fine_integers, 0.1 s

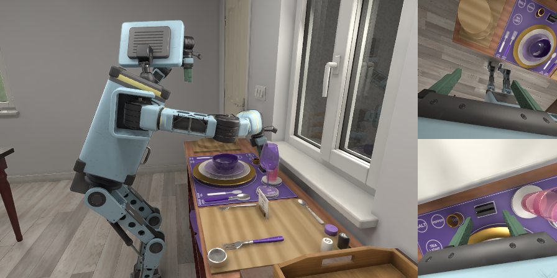R 661 -150 86, 26 -3 -97, -18 -98 -2, 67. L 355 246 470, 0 0 -100, 0 -100 0, 110. Base. Camera 79 -1151 524, 27 92 -29, 96 -28 -1
66071,-14964,8573,30965,-2789,4145,6651,35480,24619,46982,31378,2,-24,11000,0,0,0

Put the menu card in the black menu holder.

62173,-16738,11481,31171,-5003,3752,6240,35453,24563,46997,31386,2,-19,11000,2,-1,0
